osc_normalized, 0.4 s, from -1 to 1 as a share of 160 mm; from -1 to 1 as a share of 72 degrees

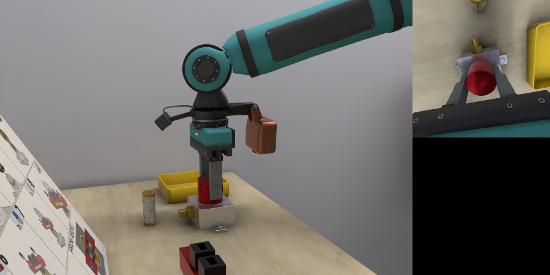R 410 -349 63, 0 0 -100, -38 -93 0, 46. Camera 873 198 301, -63 -75 -19, -77 64 -2

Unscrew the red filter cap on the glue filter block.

[0.004, 0.003, 0.001, 0.001, -0.001, 0.664, 0.35]
